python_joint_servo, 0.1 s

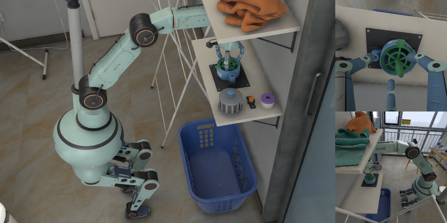R joints 1 27 57 1 84 -64, 575 -9 102, 1 2 -100, 46 89 2, 76, tips 0 -46 146, 40 23 147, -40 23 146. Torso joints 154. Base. Camera 134 -1226 1245, 8 66 -75, 97 -21 -9
arm.servo_j([0.026, 0.475, 0.995, 0.025, 1.467, -1.119])
arm.gripper.move(0.076)
arm.move_thumb(0.000, -0.046, 0.146)
arm.move_index(0.040, 0.023, 0.147)
arm.move_middle(-0.040, 0.023, 0.146)
torso.move(0.154)
base.move(0.000, 0.000, 0.000)

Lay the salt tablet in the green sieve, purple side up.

arm.servo_j([0.063, 0.466, 1.012, 0.026, 1.461, -1.107])
arm.gripper.move(0.082)
arm.move_thumb(0.000, -0.048, 0.146)
arm.move_index(0.043, 0.025, 0.146)
arm.move_middle(-0.043, 0.025, 0.146)
